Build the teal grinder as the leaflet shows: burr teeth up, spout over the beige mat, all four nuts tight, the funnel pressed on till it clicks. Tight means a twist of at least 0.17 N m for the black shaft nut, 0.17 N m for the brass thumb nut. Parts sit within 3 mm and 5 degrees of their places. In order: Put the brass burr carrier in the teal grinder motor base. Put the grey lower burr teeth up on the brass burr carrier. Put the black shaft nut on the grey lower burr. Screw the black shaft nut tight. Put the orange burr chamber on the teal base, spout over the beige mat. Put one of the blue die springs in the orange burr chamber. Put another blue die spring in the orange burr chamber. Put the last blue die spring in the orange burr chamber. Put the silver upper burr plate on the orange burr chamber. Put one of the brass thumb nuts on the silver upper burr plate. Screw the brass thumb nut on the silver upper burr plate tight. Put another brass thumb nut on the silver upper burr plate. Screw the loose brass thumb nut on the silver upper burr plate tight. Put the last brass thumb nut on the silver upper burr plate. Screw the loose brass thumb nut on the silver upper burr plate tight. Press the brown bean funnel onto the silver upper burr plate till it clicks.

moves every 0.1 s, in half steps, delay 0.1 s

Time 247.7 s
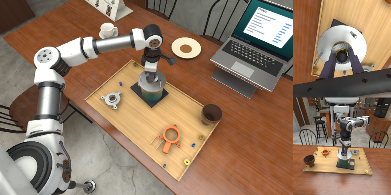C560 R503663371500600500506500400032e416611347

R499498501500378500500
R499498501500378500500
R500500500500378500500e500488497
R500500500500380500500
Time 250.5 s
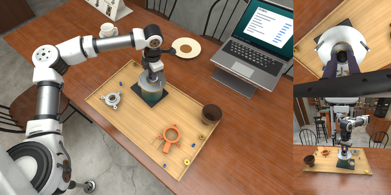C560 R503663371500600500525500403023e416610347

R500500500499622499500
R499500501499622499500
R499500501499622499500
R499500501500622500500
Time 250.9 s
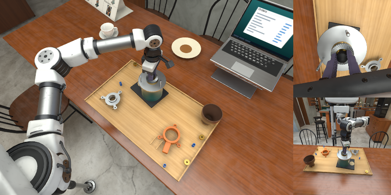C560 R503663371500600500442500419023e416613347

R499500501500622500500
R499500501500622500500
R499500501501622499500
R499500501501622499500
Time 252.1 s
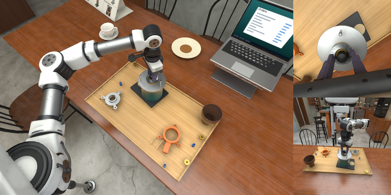C560 R502663371500600500460500592032e416618348

hold
hold
hold
R500500500500474500500e497506500
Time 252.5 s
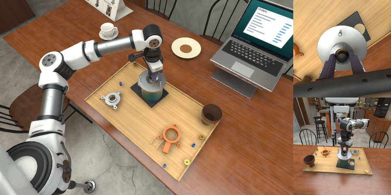C560 R502663371500600500460500592032e417618348

R500500500500442500500
R500500500500412500500
R500500500500390500500
R500500500500380500500
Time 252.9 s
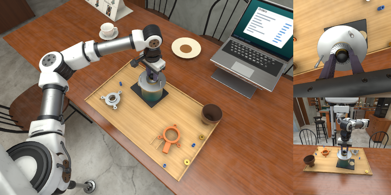C560 R502663371500600500417500555032e416618348

R500500500500378500500
R500500500499378501500
R500500500499378501500
R501498501500378500500e499494499
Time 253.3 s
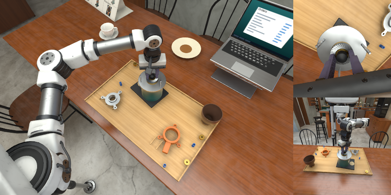C560 R502663371500600500404500471032e416615348

R500500500500378500500
R500500500500378500500
R500500500500378500500
R500500500500378500500
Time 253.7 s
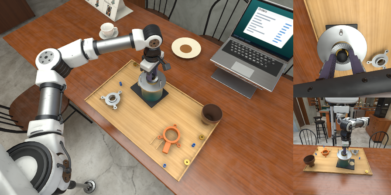C560 R503663371500600500461500408032e416613347

R500500500500378500500
R500500500500378500500
R500500500499378501500
R500498500500378500500e501490499
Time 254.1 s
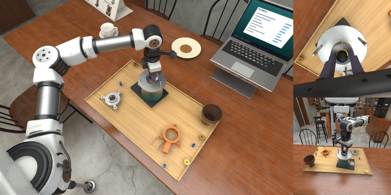C560 R502663371500600500546500411032e416609347

R500500500500378500500
R500500500500378500500
R500500500499378501500
R500500500500378500500
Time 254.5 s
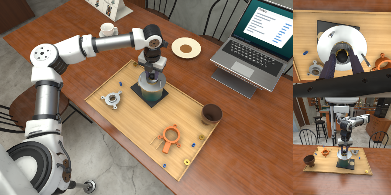C560 R503663371500600500598500479032e416606346

R500500500500378500500
R500500500500378500500
R500500500499378501500
R500500500499378501500
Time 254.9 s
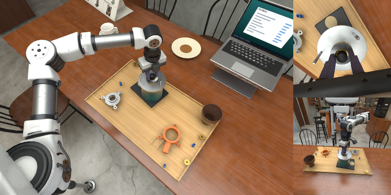C560 R502663371500600500579500562032e416601345

R500500500500380500485e503480494
R500498500501400501500
R500500500500428500500
R500500500500484500500
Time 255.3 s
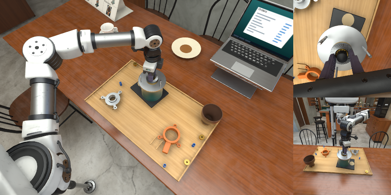C560 R503663371500600500519500598028e417597343

R500500500500540500500
R500500500500584500500
R500500500500610500500
R500500500500620500493
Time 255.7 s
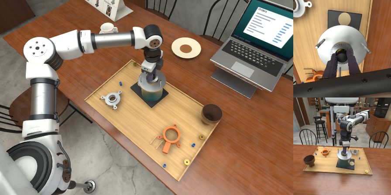C560 R503663371500600500563500577023e417600344

R500500500500622500504
R500500500500622500500
R500500500499622499500
R500500500499622499500
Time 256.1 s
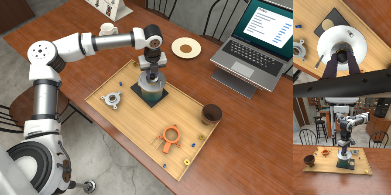C560 R503663371500600500600500501023e416605346

R500500500499622499500
R500500500500622497500
R500500500500622497500
R500500500499622499500
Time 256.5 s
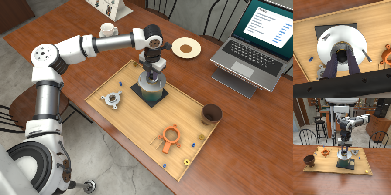C560 R502663371500600500564500424023e416609346

R500500500499624499500
R500500500499624499500
R500500500499622499500
R500500500499622499500
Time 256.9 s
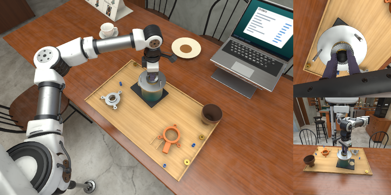C560 R503663371500600500482500402023e416612347

R500500500499622499500
R500500500499622499500
R500500500500622500500
R500500500500622500500
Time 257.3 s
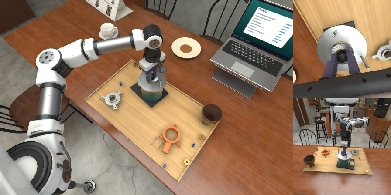C560 R503663371500600500413500451023e416615348

R500500500500622500500
R500500500500622500500
R500500500499622499500
R500500500499624499500
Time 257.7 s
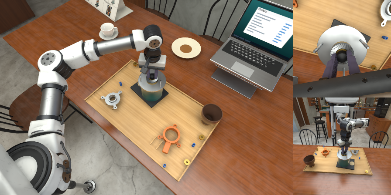C560 R503663371500600500407500536023e417617348

R500500500500620500515
R500500500500600500509
R500500500499576499500
R500500500499542499500
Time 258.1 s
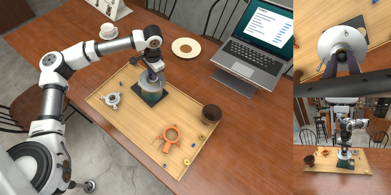C560 R503663371500600500454500589023e417618348

R499500501500516500500
hold
hold
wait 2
R501500499500474500500e500504500
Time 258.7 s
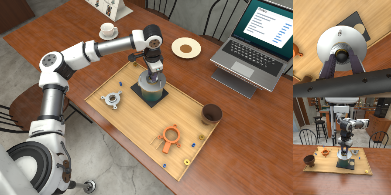C560 R502663371499600500460500592032e417618348

R501500499500444500500
R500500500500414500500
R500500500500394500500
R500500500500384500500
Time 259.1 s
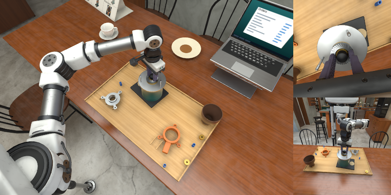C560 R502663371500600500424500565032e417617348

R500500500500382500500
R500500500500380500500e500496500
R500500500500380500500
R500500500500382500500
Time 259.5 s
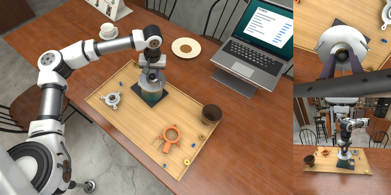C560 R502663371500600500401500485032e416616348

R500500500500382500500
R500500500500382500500
R500500500500382500500
R500500500500382500500
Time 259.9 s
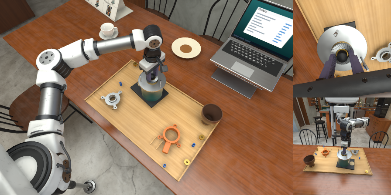C560 R503663371500600500446500416032e416613347

R500498500500380500500
R500500500500380500500e499492499
R500500500500382500500
R500500500500382500500
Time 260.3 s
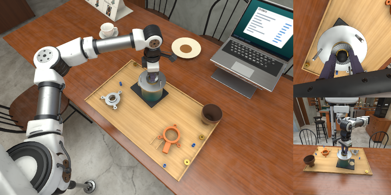C560 R503663371500600500528500404032e416611347

R500500500500382500500
R500500500500382500500
R500500500500382500500
R500498500500380500500
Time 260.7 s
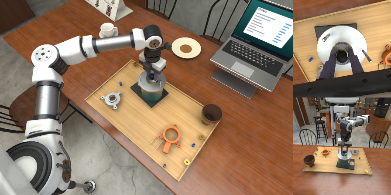C560 R503663371500600500591500458032e416607346

R500500500500380500500
R500500500499382501500
R500500500500382500500e501484496
R500500500500382500500
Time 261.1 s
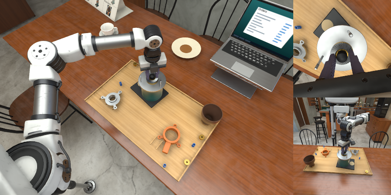C560 R503663371500600500591500541032e416603345

R500500500500384500485
R500500500500402500500
R500500500500426500500
R500500500500460500500
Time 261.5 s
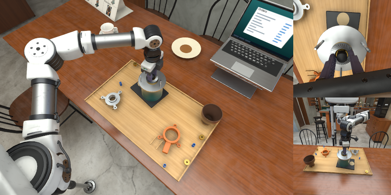C560 R503663371500600500539500592032e417599344

hold
R500500500500498500500
hold
R500500500500500500493
R500500500500500500504
